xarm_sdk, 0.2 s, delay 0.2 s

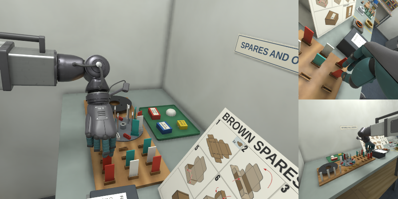R 592 -174 949, 1 5 -100, -19 -98 -5, 9, tips 15 36 122, 24 60 122, 6 60 123, -9 32 78, -18 32 70. Base. Camera 439 -605 1335, 49 76 -43, 86 -50 9
arm.set_servo_cartesian([592.0, -174.3, 948.7, -177.0, -0.1, -10.8])
arm.set_gripper_position(85)
arm.move_thumb(14.6, 35.8, 121.8)
arm.move_index(24.1, 60.1, 122.3)
arm.move_middle(6.3, 60.1, 122.9)
arm.move_ring(-8.8, 31.6, 78.4)
arm.move_little(-18.4, 32.1, 70.2)
base.move(0.0, 0.0, 0.0)

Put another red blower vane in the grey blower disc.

arm.set_servo_cartesian([592.2, -174.1, 928.3, -177.5, -0.1, -10.3])
arm.set_gripper_position(89)
arm.move_thumb(14.7, 35.6, 121.8)
arm.move_ring(-9.1, 31.1, 77.9)
arm.move_little(-17.9, 32.3, 69.9)
